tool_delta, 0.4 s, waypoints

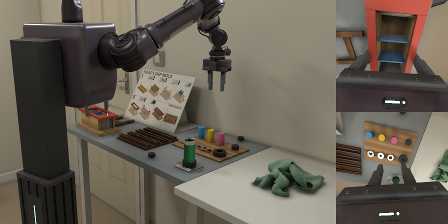R 203 298 1537, 0 100 0, 85 0 -53, 43. L -366 481 1830, 0 100 0, -79 0 -61, 99. Base. Camera 570, 0 25 97, 100 0 0

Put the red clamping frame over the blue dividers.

R500500500 L500501503500500500511 B500500500
